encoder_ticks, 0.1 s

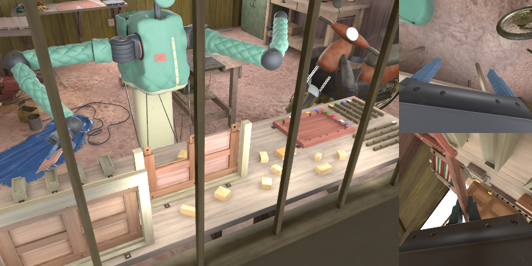R joints 86 106 -114 125 -13 -62 57, 544 -766 151, 72 -65 -23, 27 57 -78, 13. L joints 87 15 80 124 86 101 41, 247 766 284, 0 0 -100, 0 100 0, 110. Torso joints 666. Base. Camera 1906 -812 1038, -73 43 -54, 51 86 0
3029,3251,746,3475,1895,1342,2695,13,3036,2217,2953,3455,3030,3200,2520,110,666,0,0,2048

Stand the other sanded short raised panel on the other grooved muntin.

3051,3205,772,3496,2020,1238,2702,0,3036,2217,2953,3455,3030,3200,2519,110,666,0,0,2048
